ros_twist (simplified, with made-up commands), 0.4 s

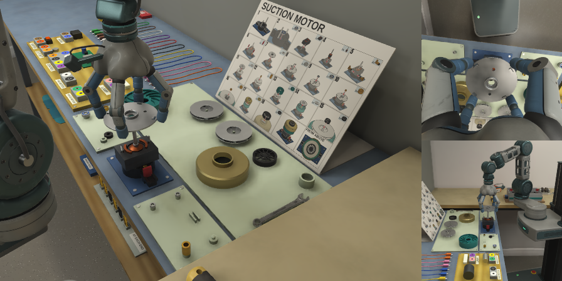R 374 -67 949, 0 0 -100, 77 64 0, 104, tips 0 -62 157, 62 0 157, 0 60 157, -61 0 157. Base. Camera 22 -642 1349, 58 57 -58, 71 -71 1

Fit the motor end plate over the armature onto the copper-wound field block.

twist: {linear: {x: 0.002, y: 0.000, z: -0.011}, angular: {x: -0.01, y: 0.03, z: 0.02}}
gripper: {position: 0.089}
thumb: {thumb_x: 0.000, thumb_y: 0.000, thumb_z: 0.000}
index: {index_x: 0.000, index_y: 0.000, index_z: 0.000}
middle: {middle_x: 0.000, middle_y: 0.000, middle_z: 0.000}
ring: {ring_x: 0.000, ring_y: 0.000, ring_z: 0.000}
cmd_vel: {linear: {x: 0.000, y: 0.000}, angular: {z: 0.000}}
